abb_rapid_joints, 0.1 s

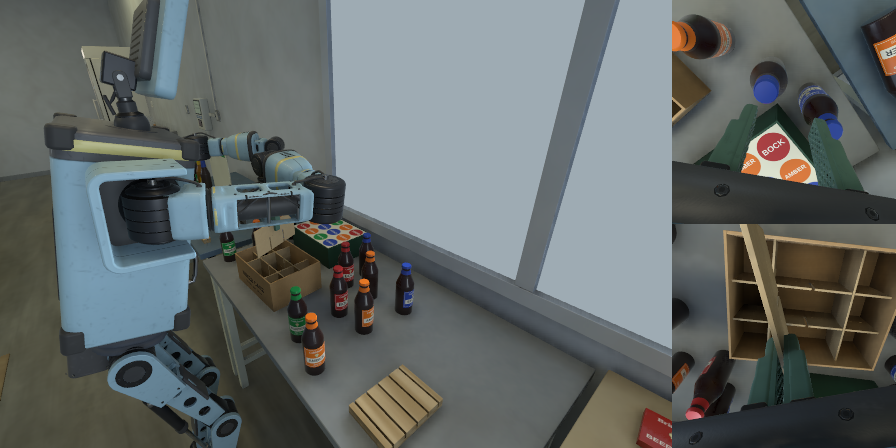R joints 98 17 -85 111 85 -95 72, 366 -13 1011, 1 -1 -100, -37 93 -1, 3. L joints 100 44 -87 85 85 -94 -8, 528 298 996, -5 7 -100, 76 65 1, 47. Torso joints 487. Base. Camera -25 -883 1444, 54 73 -42, 80 -60 -3
T_ROB_R: MoveAbsJ [98.3,16.8,-85.1,111.0,84.9,-95.4,71.9], vmax, fine, tool0;
T_ROB_R: g_MoveTo 2.8;
T_ROB_L: MoveAbsJ [99.9,44.0,-86.9,85.2,85.4,-94.5,-8.4], vmax, fine, tool0;
T_ROB_L: g_MoveTo 46.9;
Set_torso [487.0];
Set_base [0.0,0.0,0.0];

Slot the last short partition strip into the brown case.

T_ROB_R: MoveAbsJ [95.8,11.4,-87.2,105.2,81.2,-93.1,75.5], vmax, fine, tool0;
T_ROB_R: g_MoveTo 3.8;
T_ROB_L: MoveAbsJ [99.9,44.0,-86.9,85.2,85.4,-94.5,-8.3], vmax, fine, tool0;
Set_base [-0.1,0.0,0.0];
